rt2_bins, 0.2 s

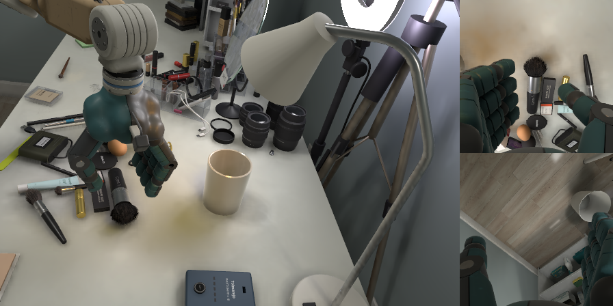R 662 -241 227, 0 0 -100, 0 100 0, 156, tips 0 -96 181, 43 93 184, 14 93 184, -14 93 184, -43 93 184. L 419 523 107, 0 0 -100, -39 -92 0, 64, tips 0 48 181, 43 -42 184, 14 -42 184, -14 -42 184, -43 -42 184. Camera 845 198 581, -44 68 -60, 75 64 18

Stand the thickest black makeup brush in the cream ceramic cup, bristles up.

0 128 128 128 128 128 128 0 128 128 128 128 128 128 128 128 128 128 128 128 128 128 128 128 128 127 129 128 125 162 128 123 128 128 128 129 128 128 129 128 128 129 128 128 129
